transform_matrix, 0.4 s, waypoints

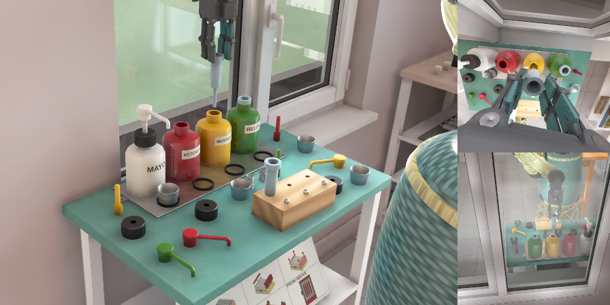R 862 -51 305, 0 0 -100, 0 -100 0, 35. Camera -298 719 751, 72 -51 -46, -56 -83 5
matrix: 1.000 0.002 -0.002 0.862 0.002 -1.000 0.000 -0.051 -0.002 0.000 -1.000 0.305; gripper: 0.035

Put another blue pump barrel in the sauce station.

matrix: 1.000 0.001 0.006 0.861 0.001 -1.000 -0.006 -0.053 0.006 0.006 -1.000 0.218; gripper: 0.031
